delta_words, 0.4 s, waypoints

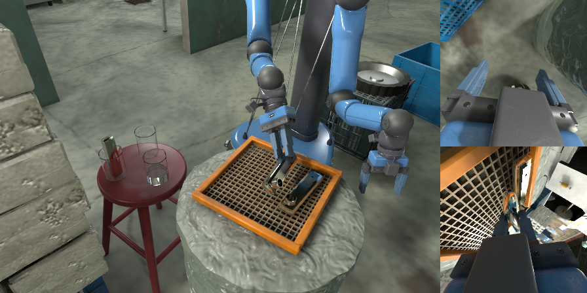R 176 562 668, 13 61 -78, 66 -64 -39, 24. L 493 713 679, 3 98 -17, -100 4 8, 94. Camera 1303, 0 63 78, 100 0 0

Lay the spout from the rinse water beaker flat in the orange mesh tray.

R left 2 down 16 tipaway 0 close 23 L right 0
